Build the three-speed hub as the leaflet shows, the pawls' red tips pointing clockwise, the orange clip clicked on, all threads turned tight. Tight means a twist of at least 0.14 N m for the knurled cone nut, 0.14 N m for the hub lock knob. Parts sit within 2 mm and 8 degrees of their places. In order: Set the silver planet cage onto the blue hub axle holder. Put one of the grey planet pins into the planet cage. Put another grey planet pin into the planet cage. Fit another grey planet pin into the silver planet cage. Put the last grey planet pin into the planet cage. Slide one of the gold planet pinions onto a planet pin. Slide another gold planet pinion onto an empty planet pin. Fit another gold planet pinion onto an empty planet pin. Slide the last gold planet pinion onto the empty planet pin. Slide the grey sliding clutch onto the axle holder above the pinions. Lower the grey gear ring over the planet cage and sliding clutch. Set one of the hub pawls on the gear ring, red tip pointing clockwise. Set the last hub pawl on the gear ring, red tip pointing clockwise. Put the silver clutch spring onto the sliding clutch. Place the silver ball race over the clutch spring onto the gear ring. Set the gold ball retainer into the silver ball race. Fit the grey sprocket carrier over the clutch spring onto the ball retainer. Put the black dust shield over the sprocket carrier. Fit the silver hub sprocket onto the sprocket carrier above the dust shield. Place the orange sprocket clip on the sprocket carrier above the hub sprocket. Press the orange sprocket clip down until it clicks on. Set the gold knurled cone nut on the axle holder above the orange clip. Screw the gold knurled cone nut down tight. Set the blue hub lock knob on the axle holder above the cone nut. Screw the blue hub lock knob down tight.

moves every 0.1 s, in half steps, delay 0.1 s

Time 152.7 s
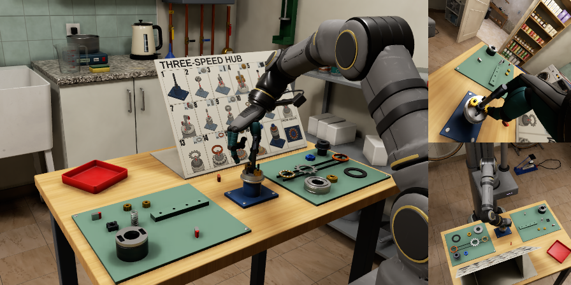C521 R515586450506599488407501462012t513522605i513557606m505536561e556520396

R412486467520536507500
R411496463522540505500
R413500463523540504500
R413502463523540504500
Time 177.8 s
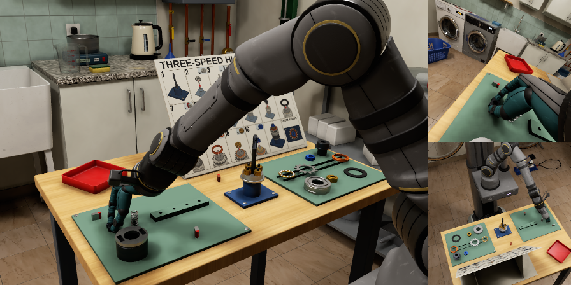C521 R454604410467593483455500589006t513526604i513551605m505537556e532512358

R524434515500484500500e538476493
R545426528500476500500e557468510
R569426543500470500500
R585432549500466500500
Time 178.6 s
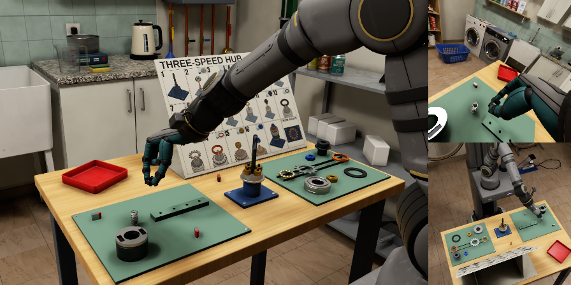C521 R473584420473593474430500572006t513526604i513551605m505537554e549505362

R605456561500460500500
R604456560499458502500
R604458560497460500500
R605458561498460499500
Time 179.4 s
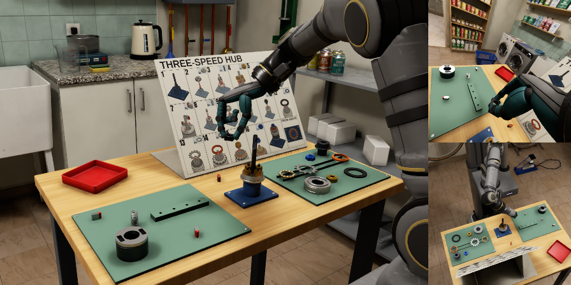C521 R510569441488593465405499531006t513526604i513551605m505537554e550509376

R556500530500482500500
R534512519500490500500
R516512509
hold
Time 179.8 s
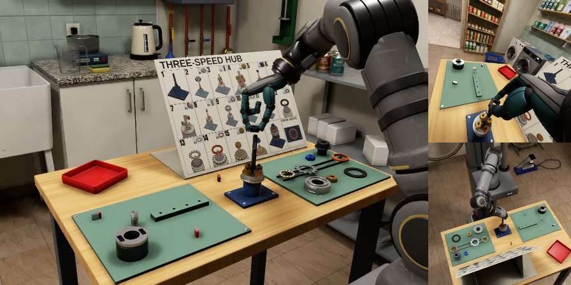C521 R522568447493593463402500518006t513526604i513551605m505537554e550513385

R502502501
hold
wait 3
R499500502503500503500
R497500500505502504500
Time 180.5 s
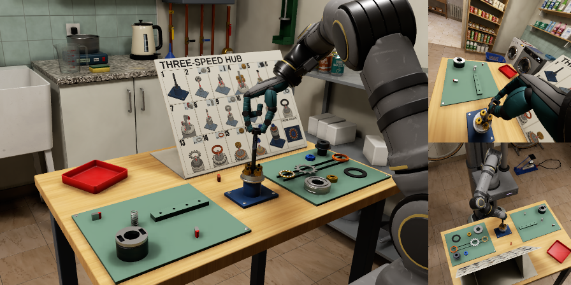C521 R522568447493593463402500518006t513526604i513551605m505537554e550513385

R498502499
R500506500
R502518501
R502532501
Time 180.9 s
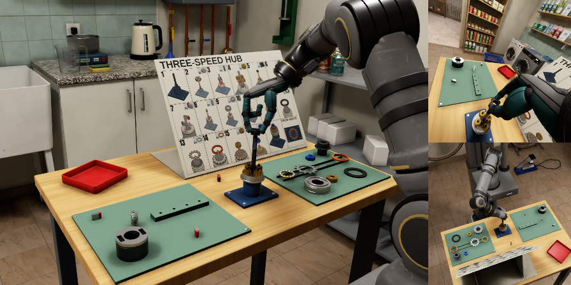C521 R522569447491593465402498519006t513526604i513551605m505537554e551513385

R500552500
R500564500
R500570500
R500566500
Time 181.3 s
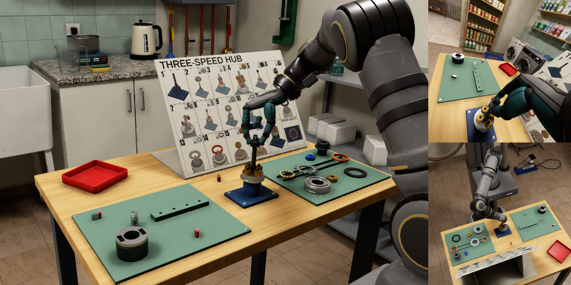C521 R522577447491593465402498519006t513526604i513551605m505537554e550514386

R500554500e487516512
R500540500
R500522500
hold
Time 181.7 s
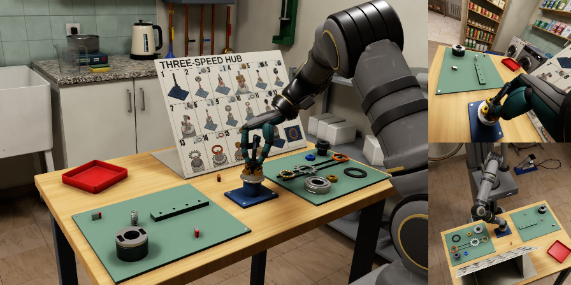C521 R521588447491593465402498519006t513526604i513551605m505537554e548517389

R502502501
hold
hold
Rt501506499i501494499
Rt500502500i500498500
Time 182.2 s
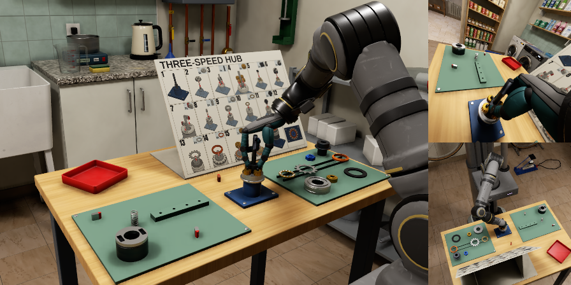C521 R522588447491593465402498519006t513526605i513551606m505537554e548517389

Rt500499500i500501500
Rt500499500
R500500500t500498499i500502499
Rt500498500i500502500
Rt500495500i500506500m500500501
Rt500497500i500505500m500499503
Rm500500506
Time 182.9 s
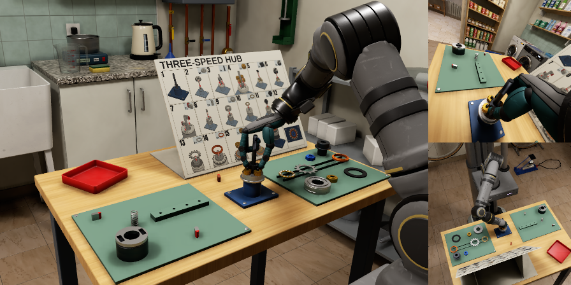C521 R522588447491593465402498519013t513521605i513556606m505537555e548517389

Ri500501500
R502496501m500501504
R500482506500504500500m500500502
R502468510500506500500m500500502
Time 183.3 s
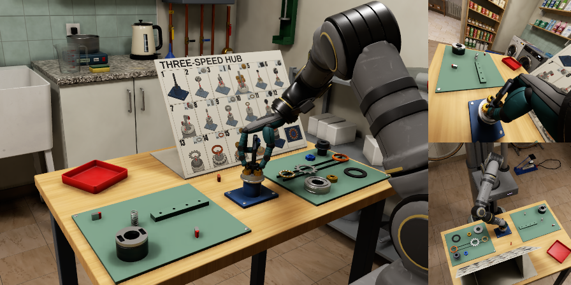C521 R522588448491593465402498520015t513520604i513559606m505537561e548517389

R502470510
hold
hold
hold
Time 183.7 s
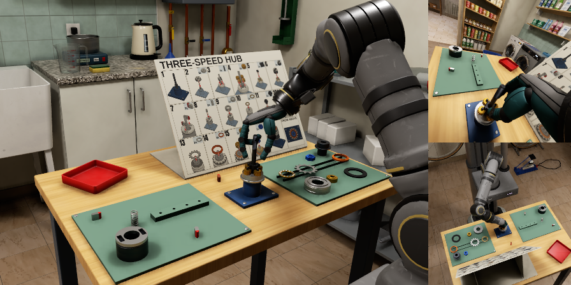C521 R522584449490593466402498522014t513520604i513559606m505536562e549516388

hold
Rt500497501i500504501m500500504
Rt500488502i502514502m499502517
Rt500477500i504524500m498519535
Rt500474498i504524498m498543538
Rt500480497i505517497m501549525
